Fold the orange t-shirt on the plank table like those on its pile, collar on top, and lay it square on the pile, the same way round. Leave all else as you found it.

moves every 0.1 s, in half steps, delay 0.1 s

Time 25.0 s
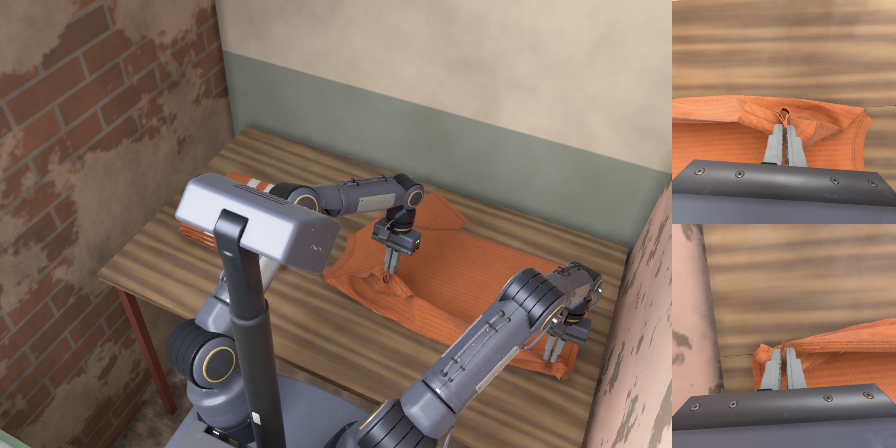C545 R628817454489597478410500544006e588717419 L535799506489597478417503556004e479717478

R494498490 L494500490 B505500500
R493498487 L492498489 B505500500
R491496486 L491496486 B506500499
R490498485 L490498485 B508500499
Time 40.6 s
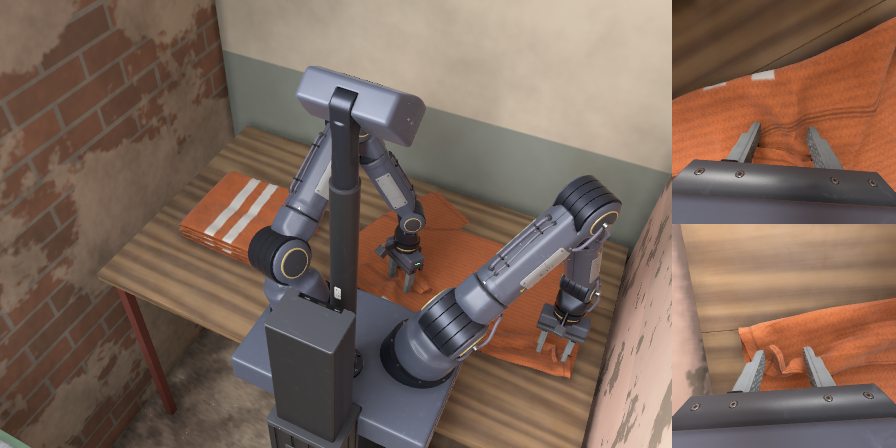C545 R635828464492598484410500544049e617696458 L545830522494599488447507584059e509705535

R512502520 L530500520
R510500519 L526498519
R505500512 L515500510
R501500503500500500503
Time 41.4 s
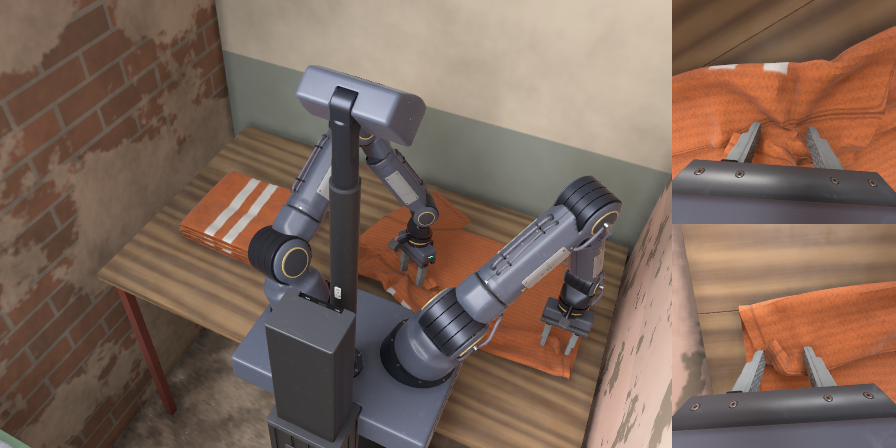C545 R638829469492598484410500544050e619698460 L553830527494599488447507584059e511709537

hold
hold
R500498504500500500497 L495500497
R502498508500500500496 L491500495
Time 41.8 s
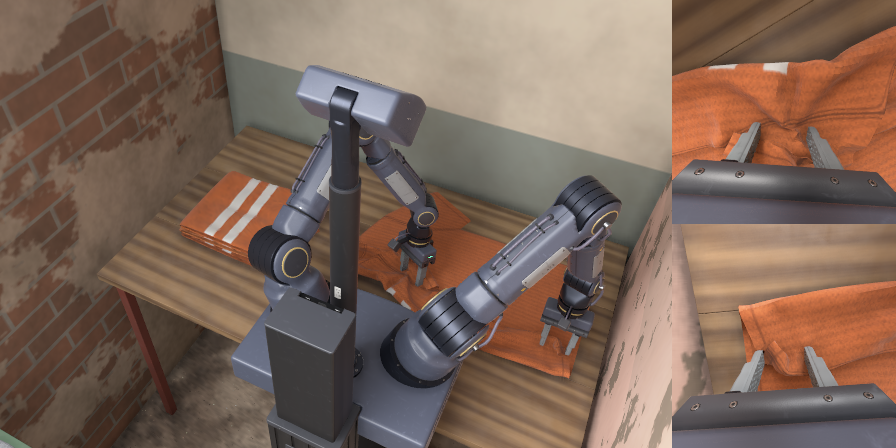C545 R638829469493599485410500544049e619698460 L553830527494599488447507584059e511709537

R503500511 L489502494
R503500511500500500497 L489502492
R504498514 L487500491
R506498514500500500497 L487500491
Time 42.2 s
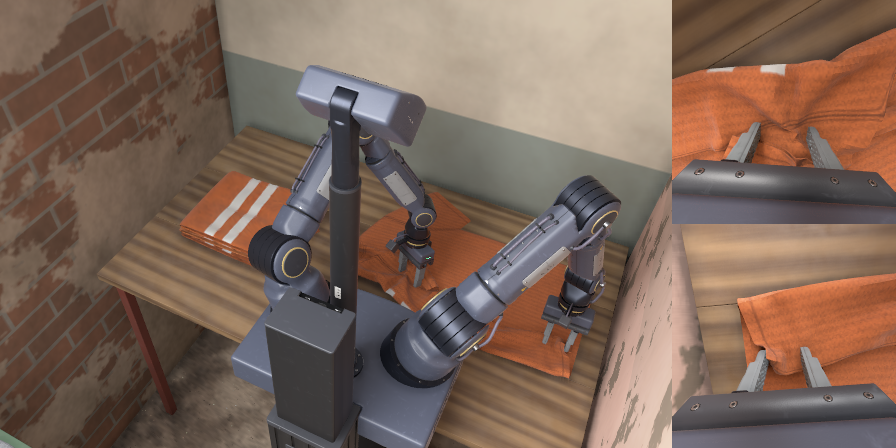C545 R639829471492598484410500544042e619699461 L551831526494599488447507584059e510708536

R506498514 L487502491
R508498515500500500497 L485502490
R508498518 L484500492
R510498519 L484500492
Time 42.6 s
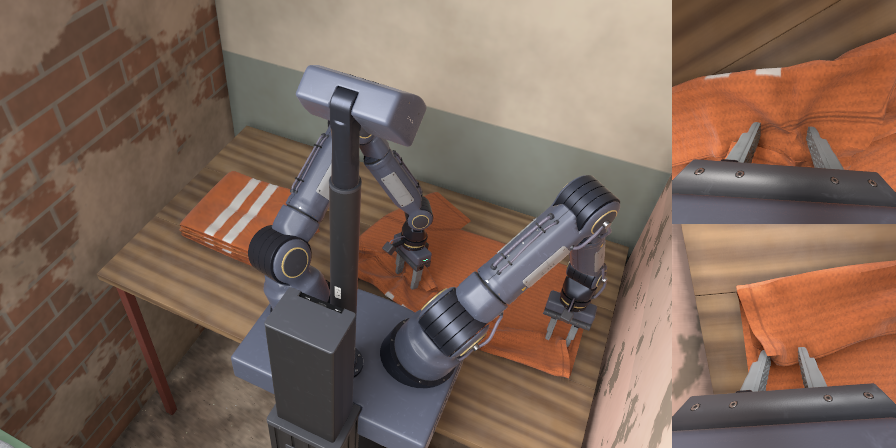C545 R641829475492598484410500544036e619700462 L549831524494599488447507584059e510707536

R513498518 L484500492
R515498519 L483500489
R514498521 L483500489
R511498522 L483500489
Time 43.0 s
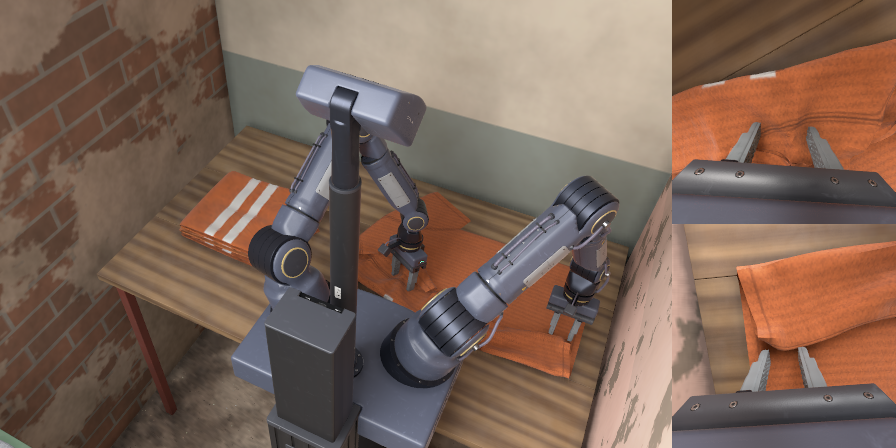C545 R644829479492598484410500544036e620702464 L546831523494599488447507584059e509705535

R510496524501504498500 L483502489
R510492524501506498500 L482500488
R510486524498508499500 L482500488
R510480524498510499500 L482500488
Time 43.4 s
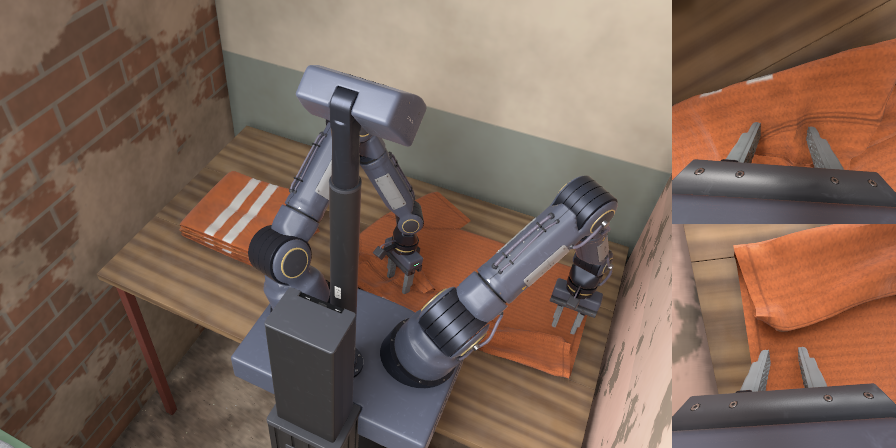C545 R647829484492599485411500546036e620704466 L543831521494599488447507584059e509704534

R510472524499510497500 L479500489
R510466524501510498500 L480500487
R509460525501508498500 L480500487
R510458524499508497500 L478502486
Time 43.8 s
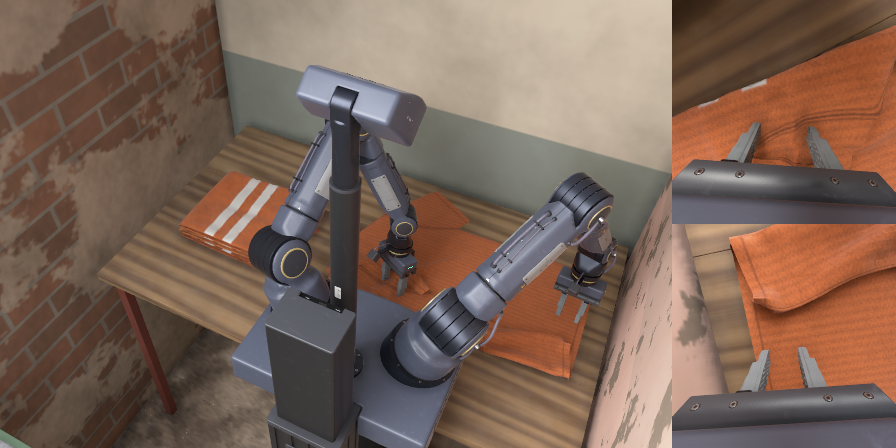C545 R650823490492598485415501553036e619702468 L539831518494599488447507584059e508702533

R511454526499510497500 L478500486
R509454525498510499500 L478500486
R506470514
L493500496
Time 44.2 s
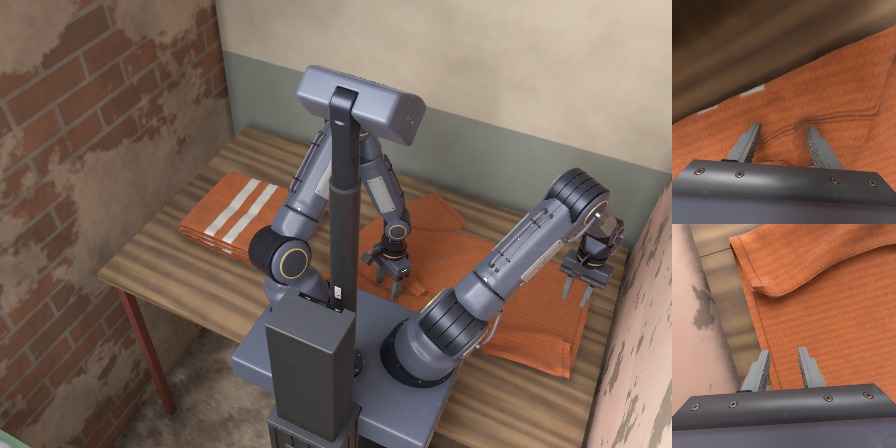C545 R653813496492598484419503558036e616700468 L535831515494599488447507584059e508701531

hold
hold
hold
R497496505501508498500 L498494499
R497492510502514496500 L498488499497500501500
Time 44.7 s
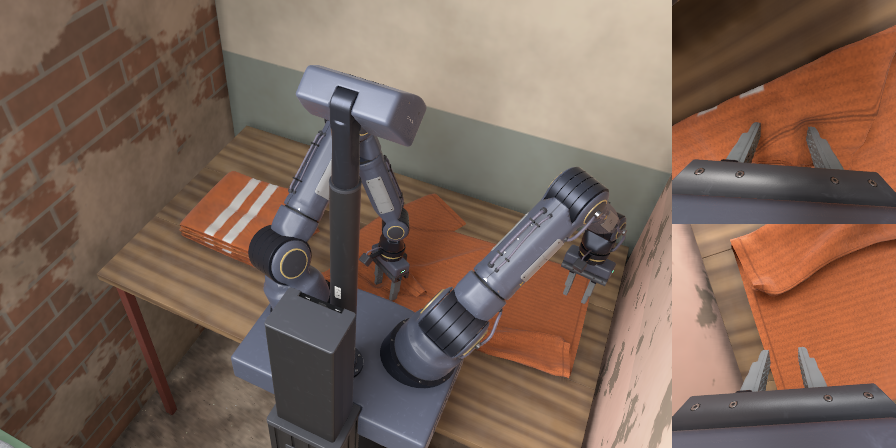C545 R653812496492598484419503559036e616700468 L534831515494599488447507584059e508700531

R498488512502518496500 L498484499
R497488514501522498500 L498478499500502500500
R498488517501522498500 L500472500501506498500
R497488519502524496500 L503468504499512497496
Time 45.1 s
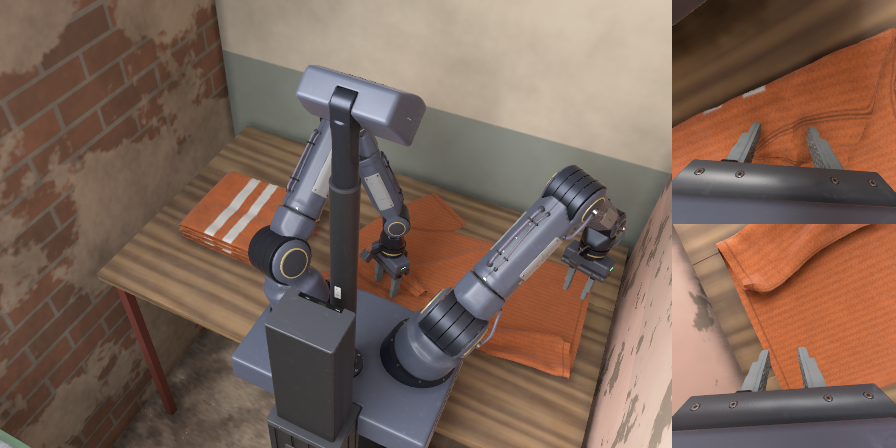C545 R653811499492599486428504569036e615699469 L534827515493599487447507585059e505698531

R497486519502526496500 L504462514499520497500
R497484519502526496500 L510454524502528496494
R497484519502526496500 L518448534503532495500
R498484521502528496500 L524442544501532494500
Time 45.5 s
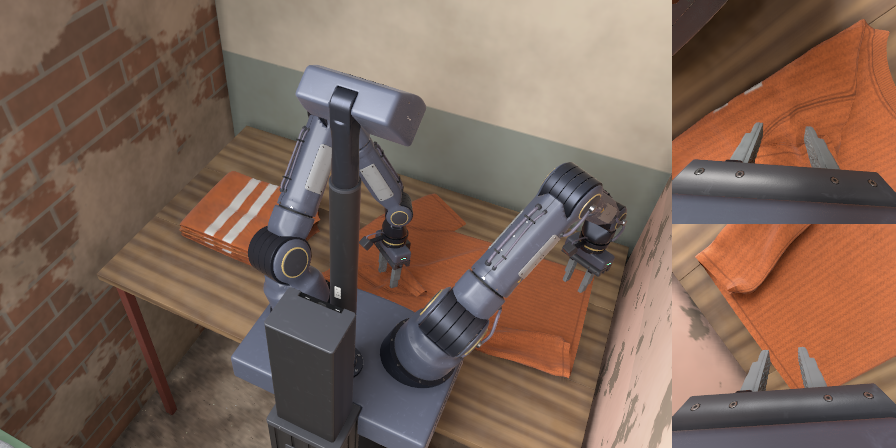C545 R653808503492599489442504582036e613698470 L536819518494599488460508591053e498695532

R498486521500530496500 L526442553500532496500
R497484523503532495500 L528448558502534496495
R497484523503532495500 L527458555503536495500
R498482521502532496503 L525464554503538495500
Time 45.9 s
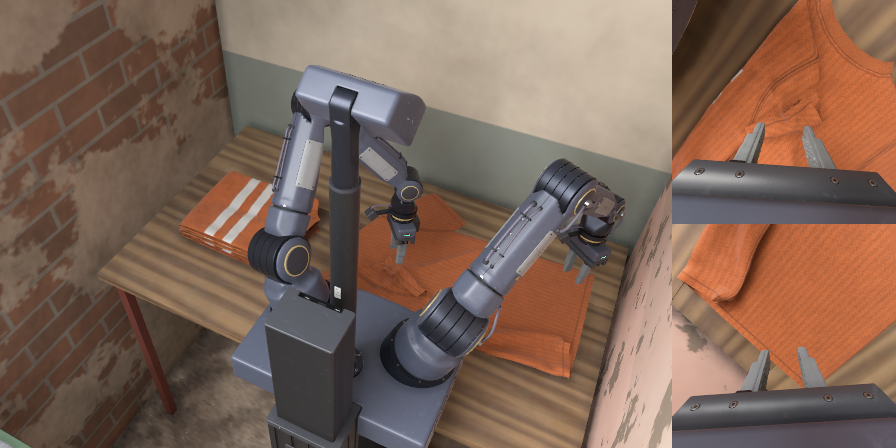C545 R653805509493599492462505593036e611698472 L542807529495599491485508598048e490693534

R497484523502530496500 L523470555502538496500e489518521
R498484524503530495500 L522474557502536496497e493520521
R498484524503532495500 L522474561504536497500e496520520
R498484521502530496500 L521476559504536497500
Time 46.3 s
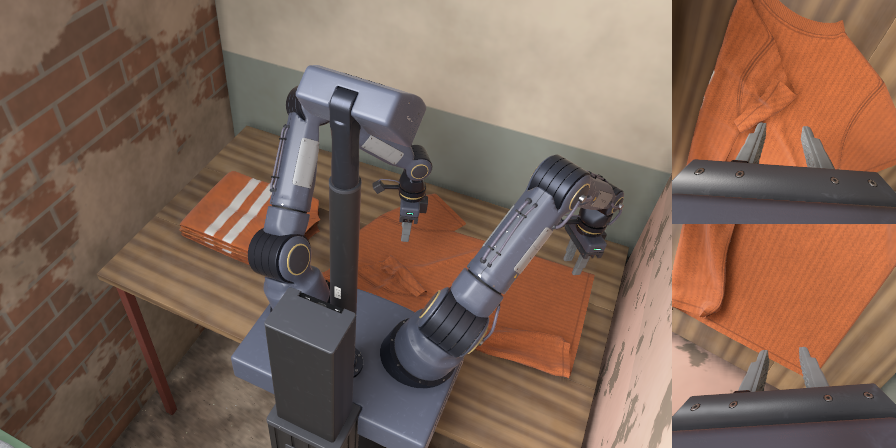C545 R653802513494600495483504598039e608697474 L547800540496600493510507599045e487696537

R498484521502530496500 L520478560502536496500
R499484520502528496500 L517480561502534496500
R496486520502528496500 L516482563504534497500
R497486519500528496500 L515486560504532497496
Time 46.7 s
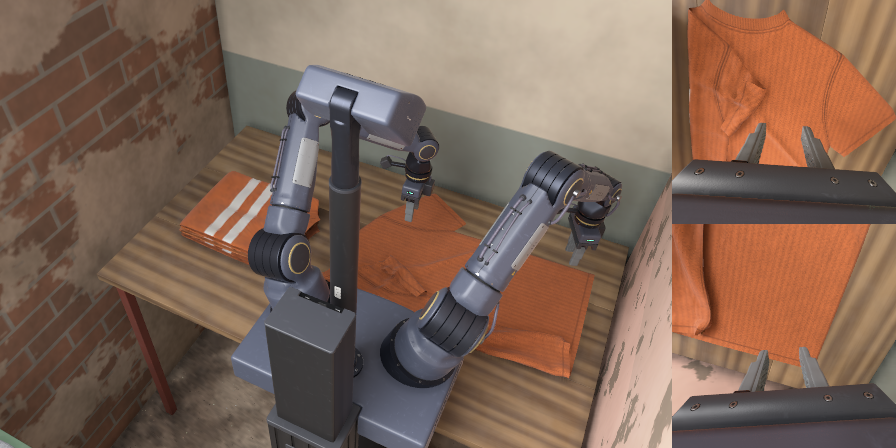C545 R653799519496600498509503600039e606697477 L552795556496600496540505592045e487700541

R497486519500524496500 L515488558504530497500
R498486517502524496500 L513490557502528496500
R499488515502522496500 L513492557502528496500
R497488514501520498500 L511494551504526497500
